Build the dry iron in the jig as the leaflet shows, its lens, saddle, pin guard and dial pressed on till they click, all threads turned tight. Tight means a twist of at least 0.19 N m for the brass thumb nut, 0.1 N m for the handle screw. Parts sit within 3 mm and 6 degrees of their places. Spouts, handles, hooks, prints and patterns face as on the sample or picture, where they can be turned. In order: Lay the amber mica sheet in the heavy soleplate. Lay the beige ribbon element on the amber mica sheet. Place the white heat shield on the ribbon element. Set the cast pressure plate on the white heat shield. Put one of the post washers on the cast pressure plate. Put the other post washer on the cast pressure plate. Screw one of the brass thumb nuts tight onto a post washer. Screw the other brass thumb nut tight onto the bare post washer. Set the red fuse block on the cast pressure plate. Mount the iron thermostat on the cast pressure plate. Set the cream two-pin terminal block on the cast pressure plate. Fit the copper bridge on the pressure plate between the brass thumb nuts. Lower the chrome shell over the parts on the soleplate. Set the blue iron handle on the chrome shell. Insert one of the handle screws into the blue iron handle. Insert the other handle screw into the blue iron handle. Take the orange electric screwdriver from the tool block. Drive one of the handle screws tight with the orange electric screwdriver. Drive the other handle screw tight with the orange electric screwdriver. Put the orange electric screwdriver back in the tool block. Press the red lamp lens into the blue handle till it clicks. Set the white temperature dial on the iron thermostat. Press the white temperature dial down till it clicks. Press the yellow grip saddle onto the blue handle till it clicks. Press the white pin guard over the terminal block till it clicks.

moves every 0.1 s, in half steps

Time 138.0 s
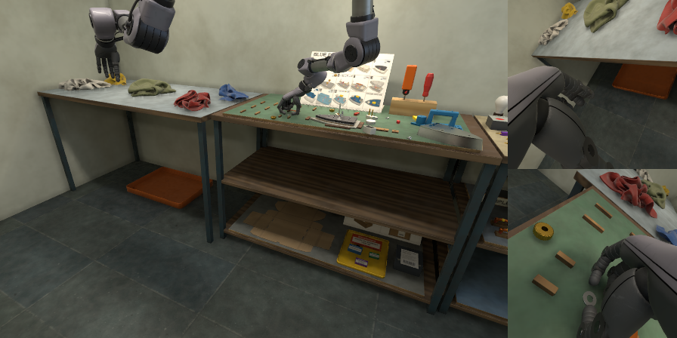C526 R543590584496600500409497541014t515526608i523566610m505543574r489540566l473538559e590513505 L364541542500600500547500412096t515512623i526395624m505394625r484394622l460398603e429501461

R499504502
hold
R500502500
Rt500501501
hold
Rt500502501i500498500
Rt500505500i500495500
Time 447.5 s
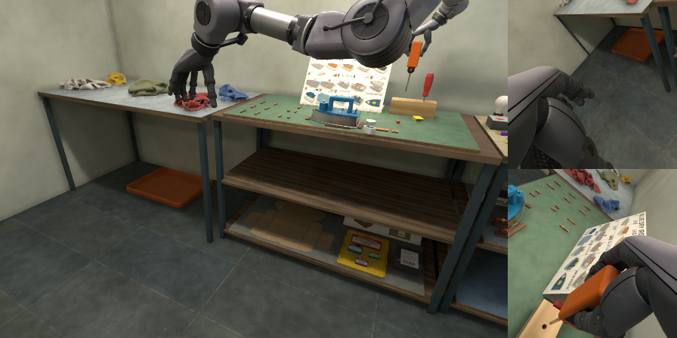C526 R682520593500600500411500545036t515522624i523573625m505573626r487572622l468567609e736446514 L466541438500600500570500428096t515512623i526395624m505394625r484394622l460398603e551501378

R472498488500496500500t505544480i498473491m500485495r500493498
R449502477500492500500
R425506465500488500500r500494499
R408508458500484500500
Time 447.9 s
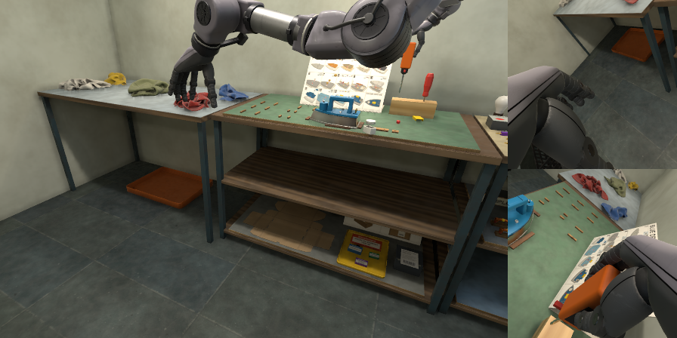C526 R670521587500600500408500539035t515522624i523573625m505573625r487572622l468567609e735453512 L466541438500600500570500428096t515512623i526395624m505394625r484394622l460398603e551501378

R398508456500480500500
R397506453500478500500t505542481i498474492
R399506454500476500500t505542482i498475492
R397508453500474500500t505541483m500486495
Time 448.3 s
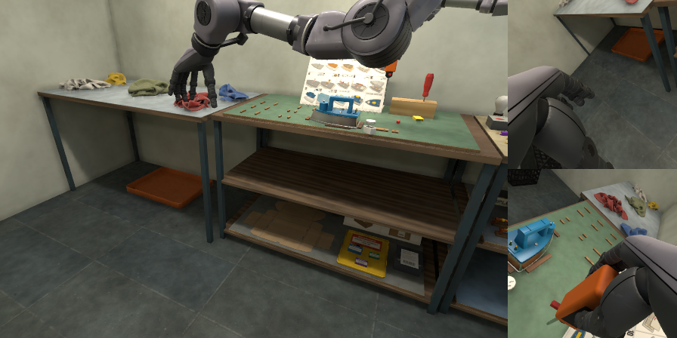C526 R648523578500600500403500523035t515523624i523573625m505573626r487569621l468567609e723475510 L466541438500600500570500428096t515512623i526395624m505394625r484394622l460398603e551501378

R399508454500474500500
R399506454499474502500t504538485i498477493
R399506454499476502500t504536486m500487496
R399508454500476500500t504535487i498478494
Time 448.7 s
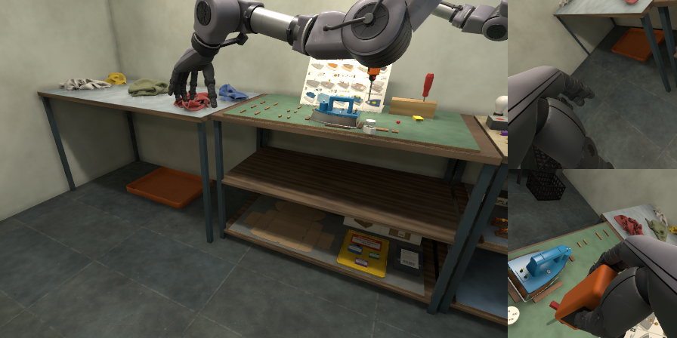C526 R627525568500600500400500505036t515522624i523573625m505573626r487569621l468567609e702492507 L466541438500600500570500428096t515512623i526395624m505394625r484394622l460398603e551501378

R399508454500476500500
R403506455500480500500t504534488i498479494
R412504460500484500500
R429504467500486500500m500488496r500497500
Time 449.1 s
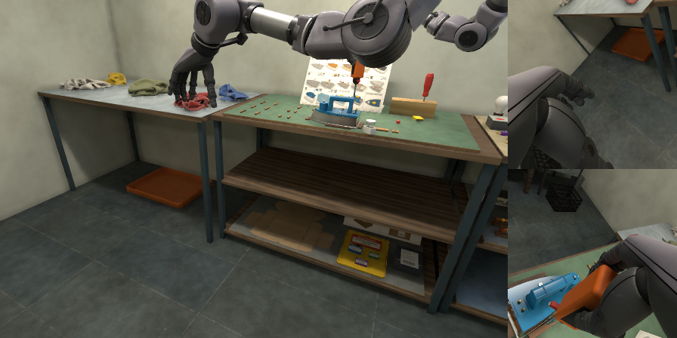C526 R607527559500600500400500491036t515522624i523573625m505573626r487569621l468567609e678500502 L466541438500600500570500428096t515512623i526395624m505394625r484394622l460398603e551501378

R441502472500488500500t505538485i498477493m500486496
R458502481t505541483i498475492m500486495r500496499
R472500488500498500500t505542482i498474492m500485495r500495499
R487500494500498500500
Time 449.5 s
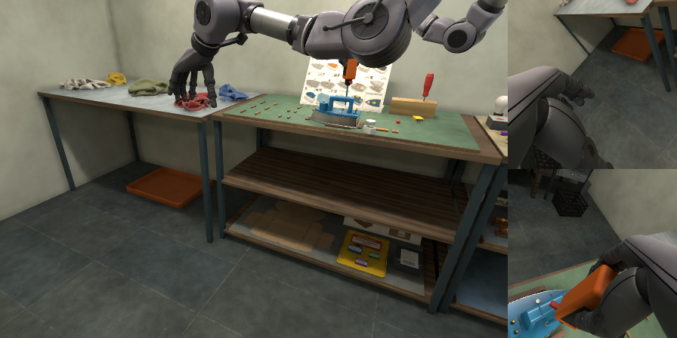C526 R599527555500600500401500487036t515522624i523573625m505573626r487569622l468567609e667501498 L466541438500600500570500428096t515512623i526395624m505394625r484394622l460398603e551501378

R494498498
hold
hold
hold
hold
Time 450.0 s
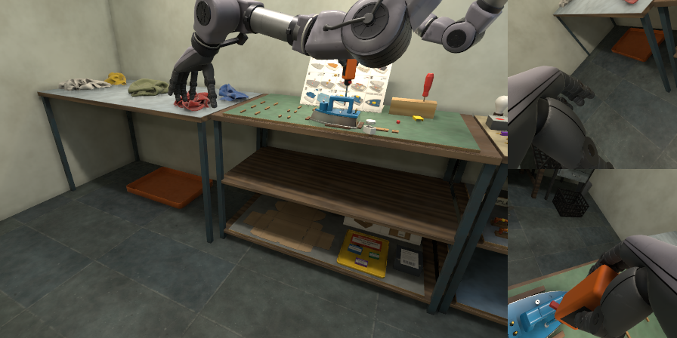C526 R599527555500600500401500486036t515522624i523573625m505573626r487568622l468567609e666501498 L466541438500600500570500428096t515512623i526395624m505394625r484394622l460398603e551501378

R499506502t506541483i498475492
R498512501499500498500
R496512501
R496506501
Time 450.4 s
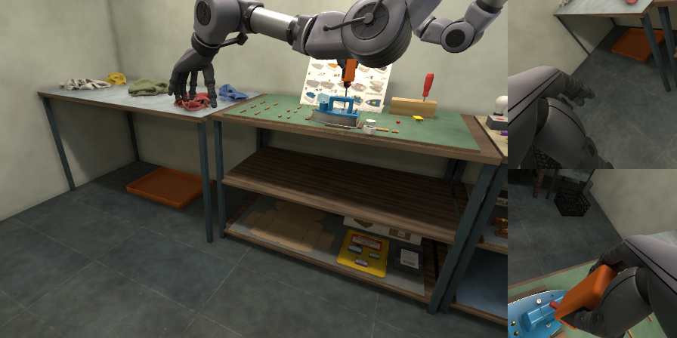C526 R598530555501600499401501486036t516522624i523573625m505573626r487568622l468567609e665501498 L466541438500600500570500428096t515512623i526395624m505394625r484394622l460398603e551501378

R499504502
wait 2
Rt505540483i498476492m500486495r500496499
R500498500
hold
Rt505542482i498475492
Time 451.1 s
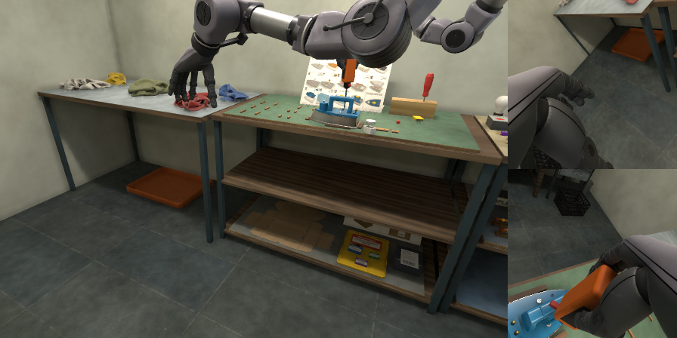C526 R598530555501600499401501486036t516522624i523573625m505573625r487568622l468567609e665501498 L466541438500600500570500428096t515512623i526395624m505394625r484394622l460398603e551501378

R499496502
R501492502
R501492502501500502500
R501496502503500503500
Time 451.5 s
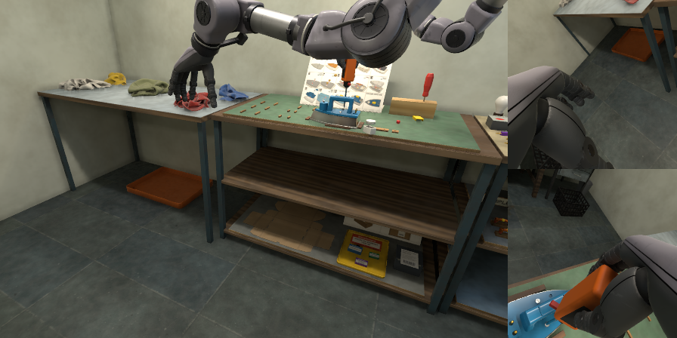C526 R598530556500600500401500486035t516522624i523573625m505573625r487568622l468567609e665501498 L466541438500600500570500428096t515512623i526395624m505394625r484394622l460398603e551501378

R501500502
R501498502
hold
Rt505541483r500496499
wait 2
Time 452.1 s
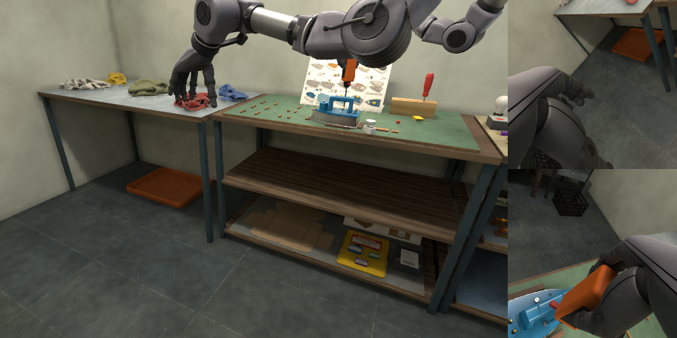C526 R599530556500600500401500486035t516522624i523573625m505573625r487568622l468567609e666501498 L466541438500600500570500428096t515512623i526395624m505394625r484394622l460398603e551501378

R498500499
R498504499
R498508499
R498508499
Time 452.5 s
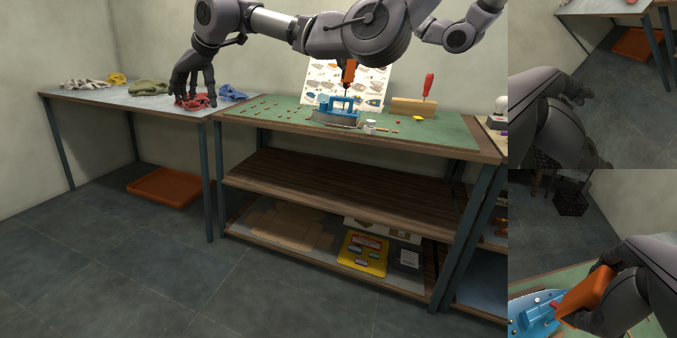C526 R598531556500600500401500486035t516522624i523573625m505573625r487568622l468567609e666502498 L466541438500600500570500428096t515512623i526395624m505394625r484394622l460398603e551501378

R500506500
R502508501
R502512499500500500500
R502514499
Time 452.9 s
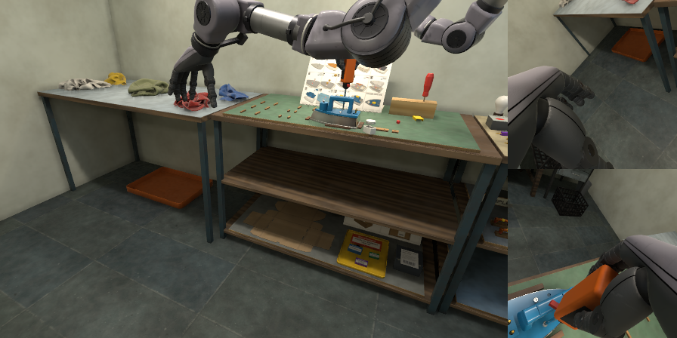C526 R598531556499600501401500486035t516522624i523573625m505573625r487568622l468567609e666502497 L466541438500600500570500428096t515512623i526395624m505394625r484394622l460398603e551501378

R503516497
R503518497
hold
Rt505542482m500486495r500496499
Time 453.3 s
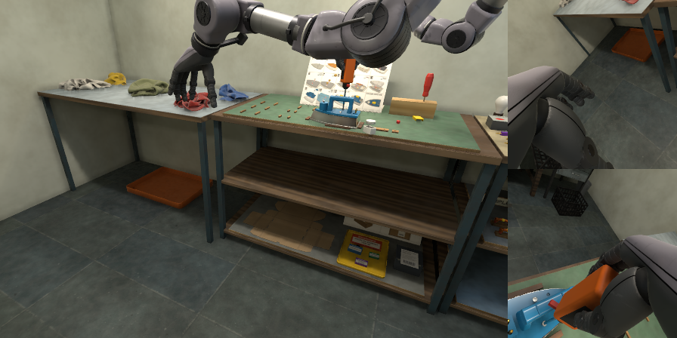C526 R598531557499600501401500486035t516522624i523572625m505573625r487568622l468567609e666502497 L466541438500600500570500428096t515512623i526395624m505394625r484394622l460398603e551501378

hold
hold
hold
hold
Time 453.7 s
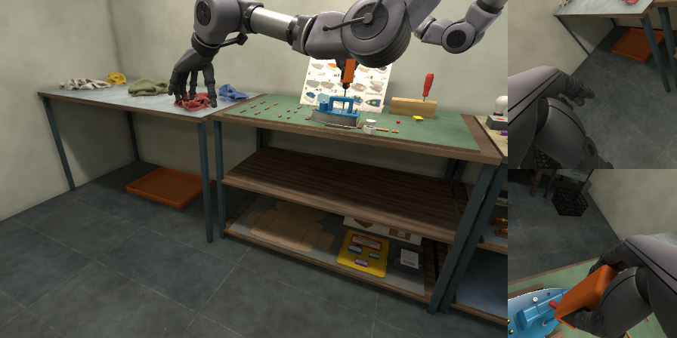C526 R598532557499600501401500486035t515522624i523572625m505573625r487568622l468567609e666502497 L466541438500600500570500428096t515512623i526395624m505394625r484394622l460398603e551501378

hold
hold
hold
hold
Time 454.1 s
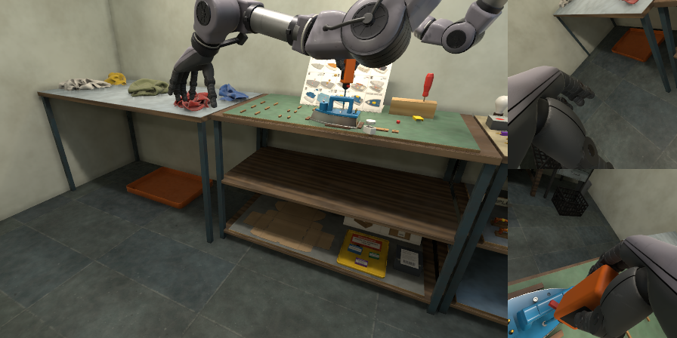C526 R598532556499600501401500486035t515522624i523572625m505573625r487568622l468567609e666502497 L466541438500600500570500428096t515512623i526395624m505394625r484394622l460398603e551501378

hold
hold
hold
hold
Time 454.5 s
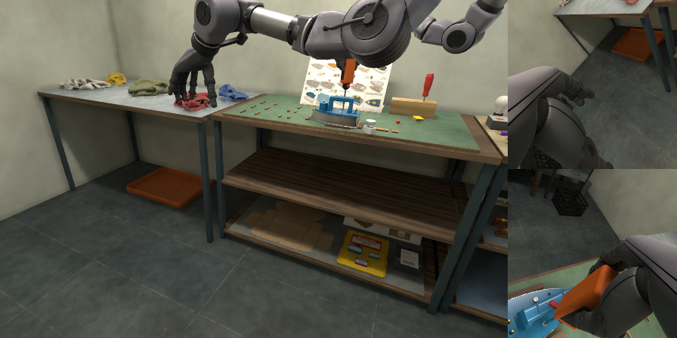C526 R598532556500600501401500486035t515522624i523572625m505573625r487568622l468567609e666502497 L466541438500600500570500428096t515512623i526395624m505394625r484394622l460398603e551501378

hold
hold
hold
hold
